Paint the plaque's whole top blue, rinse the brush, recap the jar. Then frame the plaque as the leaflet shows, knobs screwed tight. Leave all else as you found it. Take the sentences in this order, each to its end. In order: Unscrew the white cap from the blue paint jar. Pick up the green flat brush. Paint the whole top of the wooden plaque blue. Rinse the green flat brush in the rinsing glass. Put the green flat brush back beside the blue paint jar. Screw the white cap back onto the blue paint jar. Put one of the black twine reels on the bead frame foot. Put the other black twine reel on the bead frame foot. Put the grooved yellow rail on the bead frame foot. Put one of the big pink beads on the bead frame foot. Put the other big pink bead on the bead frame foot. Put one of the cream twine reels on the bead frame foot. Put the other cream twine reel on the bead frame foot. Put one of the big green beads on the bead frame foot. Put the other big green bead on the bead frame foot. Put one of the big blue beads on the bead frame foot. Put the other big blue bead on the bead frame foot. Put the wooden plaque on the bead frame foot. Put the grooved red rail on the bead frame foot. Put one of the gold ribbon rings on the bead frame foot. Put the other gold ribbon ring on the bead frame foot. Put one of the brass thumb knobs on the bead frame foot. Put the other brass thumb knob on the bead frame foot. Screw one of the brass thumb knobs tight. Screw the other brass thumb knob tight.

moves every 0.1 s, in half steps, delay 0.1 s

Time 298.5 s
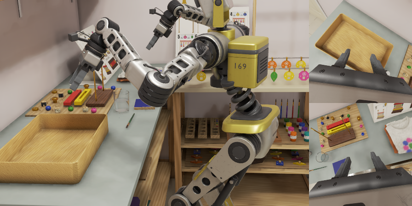C517 R497592750443581514525500597060e590571777 L425591593442581490484500599061e488583549

B500500422
B500500425
B500500428
B500500432
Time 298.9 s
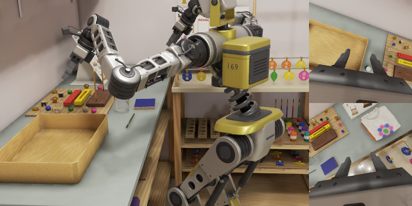C517 R523592764448581528547500588060e620571768 L416591630441581504508500600061e466583571

B500500436
B500500441
L501500499 B500500447
B500500453
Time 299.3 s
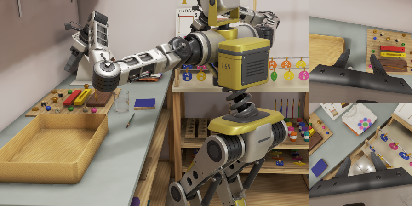C517 R546592771454581537564500577060e641571757 L415591660443581516527500596061e454583591

B500500459
B500500466
R499500499 L499500499 B500500474
B500500482
